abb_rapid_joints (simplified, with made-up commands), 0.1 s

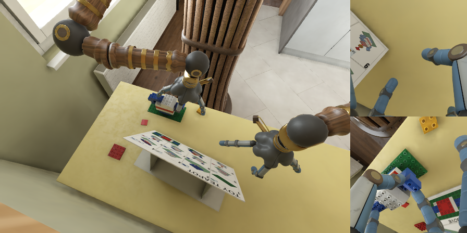R joints 27 65 -114 126 59 -97 105, 383 -29 807, 0 -17 -99, 100 0 0, 24, tips 0 -22 177, 115 0 177, -1 23 178, -116 0 177. L joints 71 78 -113 120 67 -77 53, 524 341 827, 0 0 -100, -100 1 0, 75, tips 0 47 179, 145 0 159, 0 -48 178, -146 0 158. Torso joints 353. Base. Camera 785 94 1493, -43 -16 -89, -35 94 0
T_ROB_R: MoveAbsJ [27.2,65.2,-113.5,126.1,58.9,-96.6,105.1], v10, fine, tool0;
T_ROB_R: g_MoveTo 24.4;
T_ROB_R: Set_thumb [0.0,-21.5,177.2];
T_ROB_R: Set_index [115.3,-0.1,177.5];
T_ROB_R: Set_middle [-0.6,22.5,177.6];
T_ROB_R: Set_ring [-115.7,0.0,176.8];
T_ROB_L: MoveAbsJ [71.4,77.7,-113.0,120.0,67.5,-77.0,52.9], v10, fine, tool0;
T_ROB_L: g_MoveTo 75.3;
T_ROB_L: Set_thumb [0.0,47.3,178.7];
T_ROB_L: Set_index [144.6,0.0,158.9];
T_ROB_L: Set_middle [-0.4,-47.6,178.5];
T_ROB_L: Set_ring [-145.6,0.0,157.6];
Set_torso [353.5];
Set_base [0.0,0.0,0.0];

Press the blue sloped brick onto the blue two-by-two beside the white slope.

T_ROB_R: MoveAbsJ [27.5,65.2,-113.7,126.1,58.7,-96.4,104.9], v20, fine, tool0;
T_ROB_R: g_MoveTo 9.5;
T_ROB_R: Set_thumb [0.0,5.2,159.9];
T_ROB_R: Set_index [115.2,-0.1,177.5];
T_ROB_R: Set_middle [0.5,-16.7,149.6];
T_ROB_R: Set_ring [-115.4,0.0,176.9];
T_ROB_L: g_MoveTo 75.8;
T_ROB_L: Set_thumb [0.0,47.7,177.8];
T_ROB_L: Set_index [146.3,0.0,157.3];
T_ROB_L: Set_middle [-0.4,-47.7,178.4];
T_ROB_L: Set_ring [-145.5,0.0,157.8];
Set_base [-0.1,0.0,0.0];
